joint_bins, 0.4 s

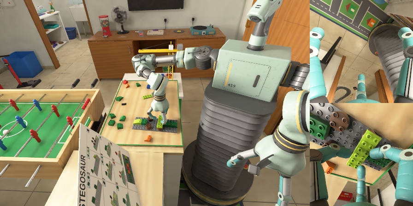R joints 58 74 -64 138 -137 114 90, 304 -330 58, 0 0 -100, -41 91 0, 38, tips 0 -29 133, 23 13 133, -22 13 133. L joints 111 26 -97 81 -110 117 -74, 530 137 261, 0 0 -100, 0 -100 0, 142, tips 0 82 147, 71 -41 147, -71 -41 147. Torso joints 291. Base. Camera 862 31 708, -64 -45 -62, -54 84 -5

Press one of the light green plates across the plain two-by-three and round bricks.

128 128 128 128 128 128 128 41 128 133 128 123 126 128 134 125 128 128 128 128 128 128 128 128 255 128 128 128 128 128 128 128 128 128 128 128 128 128
